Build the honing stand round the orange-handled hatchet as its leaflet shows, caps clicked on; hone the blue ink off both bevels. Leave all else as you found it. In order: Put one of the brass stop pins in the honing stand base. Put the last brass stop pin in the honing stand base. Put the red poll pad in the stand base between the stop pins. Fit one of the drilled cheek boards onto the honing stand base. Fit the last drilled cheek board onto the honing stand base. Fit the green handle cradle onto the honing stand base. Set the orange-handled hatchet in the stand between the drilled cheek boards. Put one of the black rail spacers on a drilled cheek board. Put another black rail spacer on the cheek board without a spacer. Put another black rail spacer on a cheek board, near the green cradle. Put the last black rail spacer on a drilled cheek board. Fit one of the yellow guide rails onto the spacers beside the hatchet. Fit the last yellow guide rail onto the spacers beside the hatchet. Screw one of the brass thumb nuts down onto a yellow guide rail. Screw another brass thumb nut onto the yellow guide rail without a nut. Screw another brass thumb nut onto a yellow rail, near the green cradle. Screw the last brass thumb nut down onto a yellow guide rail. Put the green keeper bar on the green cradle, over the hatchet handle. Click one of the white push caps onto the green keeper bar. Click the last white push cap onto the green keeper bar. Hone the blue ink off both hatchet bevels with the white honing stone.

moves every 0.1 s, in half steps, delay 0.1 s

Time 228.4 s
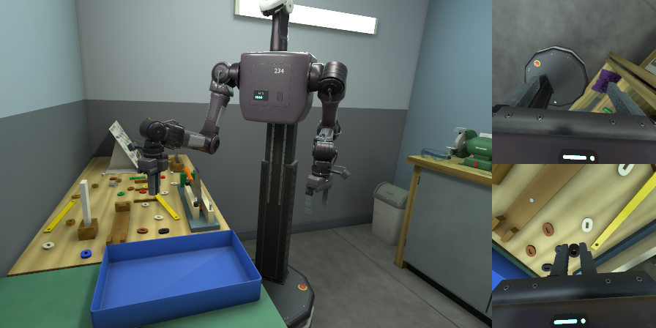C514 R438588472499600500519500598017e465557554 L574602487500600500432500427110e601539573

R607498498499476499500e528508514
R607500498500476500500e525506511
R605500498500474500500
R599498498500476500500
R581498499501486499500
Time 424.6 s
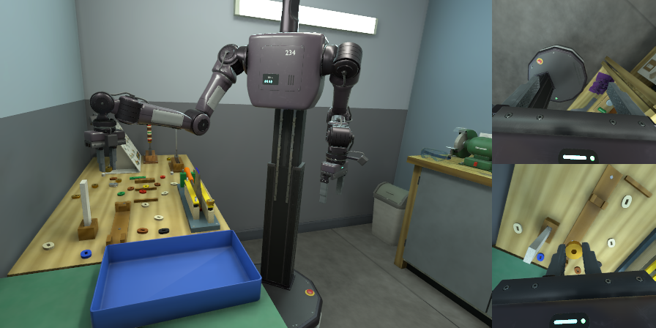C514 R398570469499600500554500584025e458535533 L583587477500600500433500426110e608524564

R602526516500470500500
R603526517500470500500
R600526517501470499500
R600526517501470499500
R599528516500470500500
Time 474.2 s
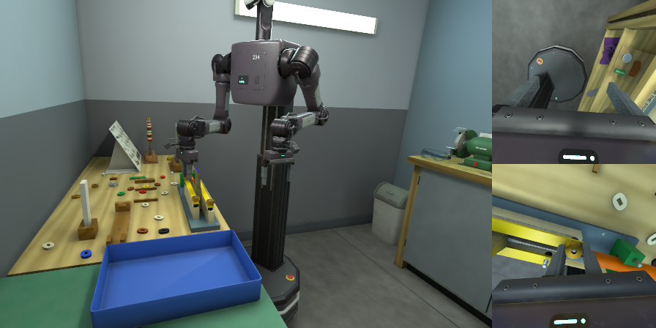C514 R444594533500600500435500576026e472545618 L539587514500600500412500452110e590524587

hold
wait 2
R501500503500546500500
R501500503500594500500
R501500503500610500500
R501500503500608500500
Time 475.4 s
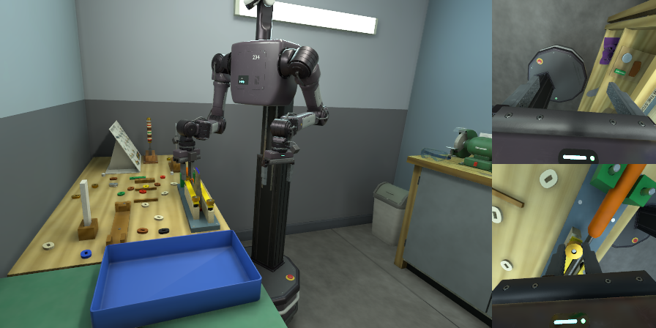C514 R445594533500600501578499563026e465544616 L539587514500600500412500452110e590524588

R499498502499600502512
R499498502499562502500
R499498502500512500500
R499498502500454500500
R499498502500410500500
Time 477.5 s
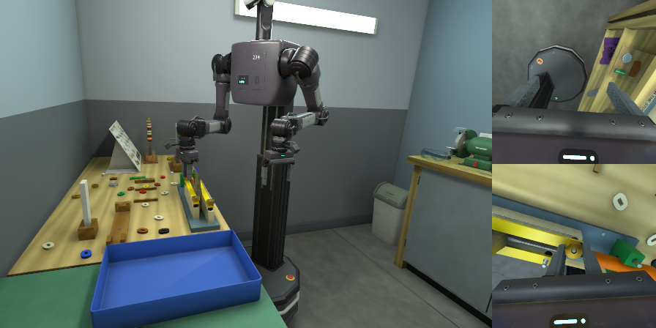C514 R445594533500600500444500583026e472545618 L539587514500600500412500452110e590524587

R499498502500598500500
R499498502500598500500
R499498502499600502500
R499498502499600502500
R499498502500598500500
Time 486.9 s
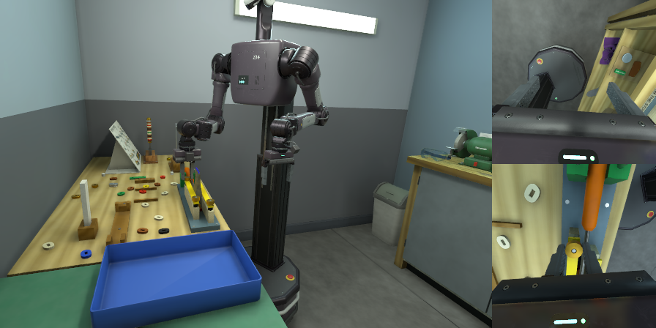C514 R445594532500600500591499542027e464544615 L539587514500600500412500452110e590524588

R499498502500458500500
R499498502500418500500
R501498503500402500500
R503500504500400500500
R504500502500400500500
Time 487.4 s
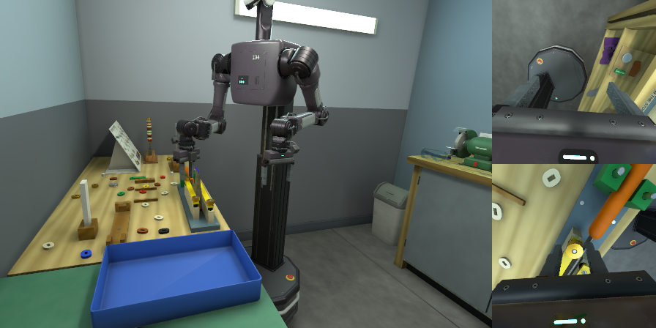C514 R444594533500600500543500590038e467544617 L538587514500600500412500452110e590524588

R502498501500400500500
R500498500500402500500
R501500503501402498462
R501500503501400498500
R502498501498408499500
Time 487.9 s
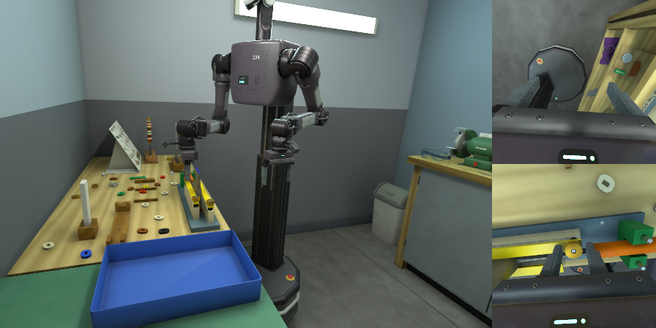C514 R444594533500600501444499583033e471545618 L538587514500600500412500452110e590524587

R502498501498444499500
R501500503500480500500
hold
hold
hold
hold
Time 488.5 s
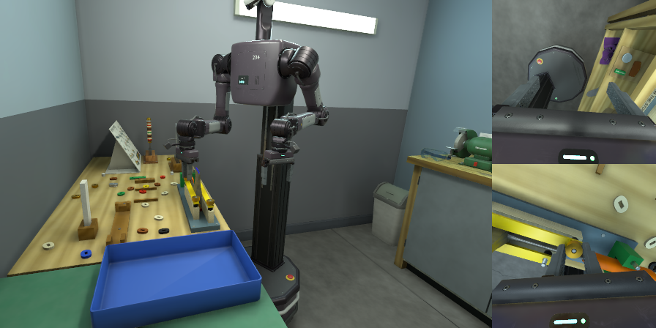C514 R444594533500600500431500572027e473545618 L539587514500600500412500452110e590524587

R501500503500548500500
R501500503500594500500
R501500503500608500500
R501500503500608500500
R501500503500608500500
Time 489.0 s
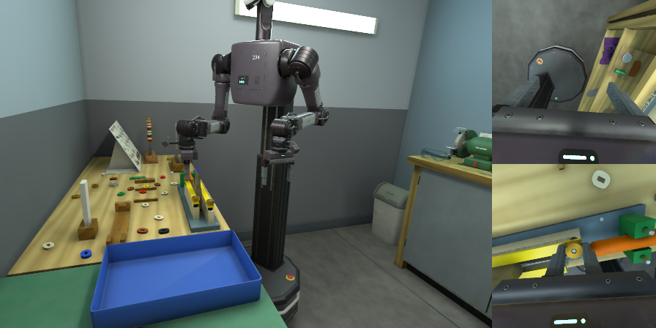C514 R444594533500600500500500600027e469545618 L539587514500600500412500452110e590524587

R501498503502610501500
R501498503502610501500
R501498503500608500500
R501498503499608502500
R499498502499602502511
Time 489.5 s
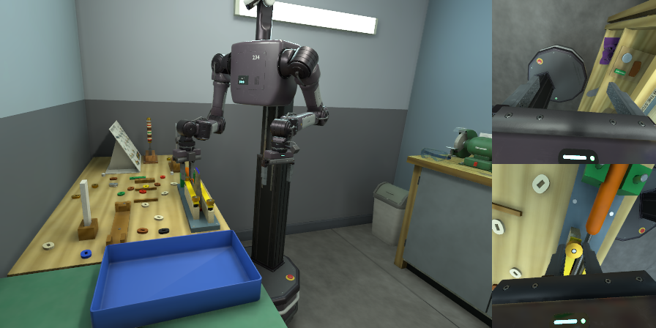C514 R445594533500600500587500550027e464544615 L538587514500600500412500452110e590524588

R499498502500562500500
R499498502500512500500
R499498502500454500500
R501498503500410500500
R502500501500392500500
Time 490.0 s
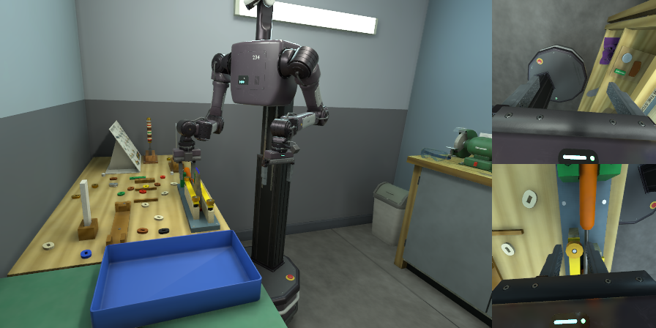C514 R444594533500600501583499556038e464544615 L538587514500600500412500452110e590524588

R502500501500390500500
R502498501500390500500
R501498503500390500500
R501498503498392499500
R500500500498392499462
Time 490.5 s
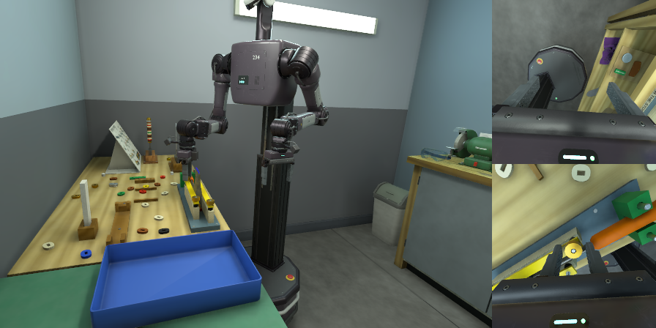C514 R444594533500600500493500600038e469545618 L538587514500600500412500452110e590524588

R502500501500392500500
R502498501500400500500
R501498503500438500500
R501500503500478500500
hold
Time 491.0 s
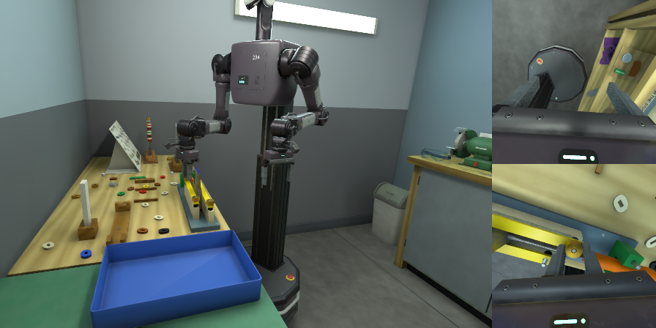C514 R445594533500600500430500572027e472545619 L538587514500600500412500452110e590524587

hold
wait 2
R501500503500548500500
R499500502500594500500
R499500502500608500500
R499500502500608500500
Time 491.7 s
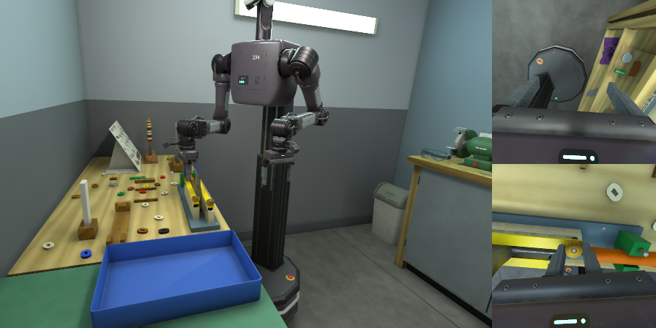C514 R445594533500600500469500595027e470545618 L539587514500600500412500452110e590524587

R499500502500608500500
R499500502500608500500
R499500502500610500500
R499498502500610500500
R499498502502608501500
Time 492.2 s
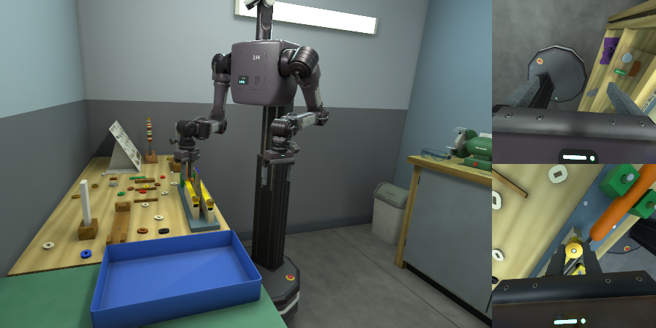C514 R445594532500600500574500567027e465544616 L539587514500600500412500452110e590524587

R499498502502600501511
R499498502499562502500
R499498502500512500500
R499498502500454500500
R501498503500410500500
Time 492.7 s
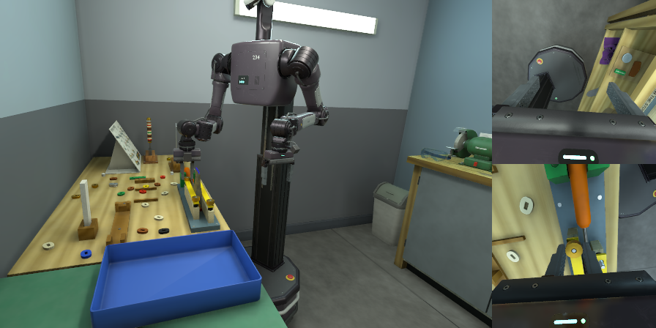C514 R444594532500600500592500540038e463544614 L539587514500600500412500452110e590524588

R503500504500394500500
R501500503500390500500
R500498500500390500500
R502498501500390500500
R502500501501390498500
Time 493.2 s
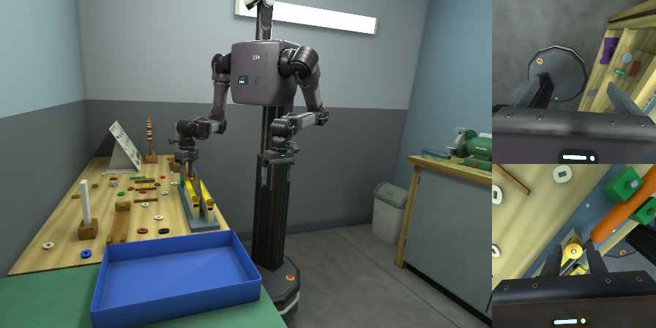C514 R444594533500600501523499597038e468545618 L538587514500600500412500452110e590524588

R502500501499392497462
R501498503498392499500
R501498503500400500500
R502498501500438500500
R502500501500478500500
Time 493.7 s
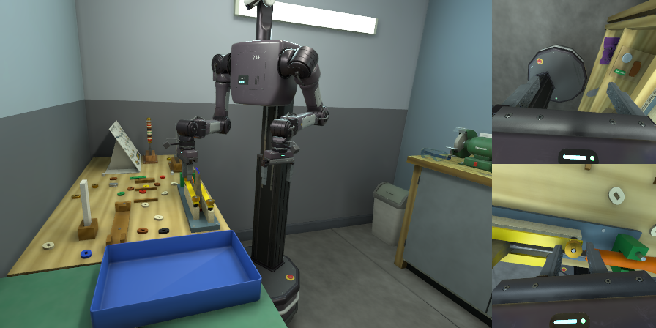C514 R445594533500600500431500572026e472545618 L539587514500600500412500452110e590524587

hold
hold
hold
hold
R499500502500546500500
R499500502500594500500
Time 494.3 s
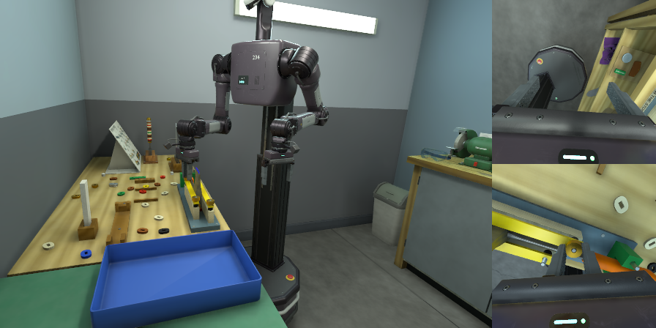C514 R445594533500600500440500580025e472545618 L539587514500600500412500452110e590524587

R499500502500608500500
R499500502500610500500
R499500502499610502500
R499500502499608502500
R499500502502608501500
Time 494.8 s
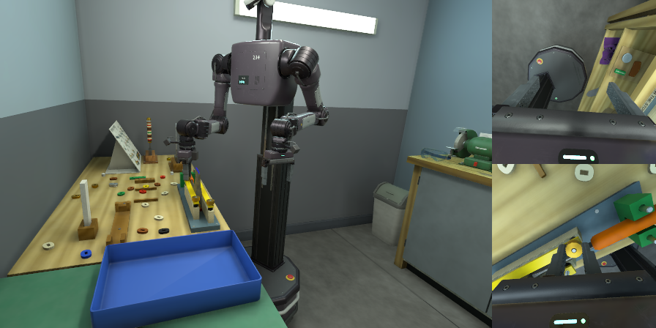C514 R445594532500600500529500596025e467544617 L539587514500600500412500452110e590524587

R499500502502610501500
R499500502499608502500
R499500502499600502513
R498500504499562502500
R498500504500512500500
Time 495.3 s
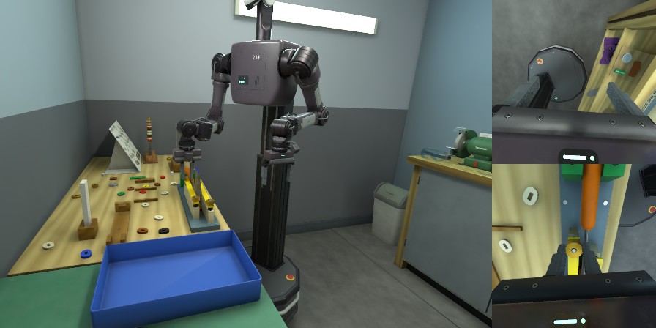C514 R445594532501600500595499530025e462544614 L539587514500600500412500452110e590524587

R499498502502454501500
R501498503500410500500
R501500503500392500500
R501500503500390500500
R502498501498390499500
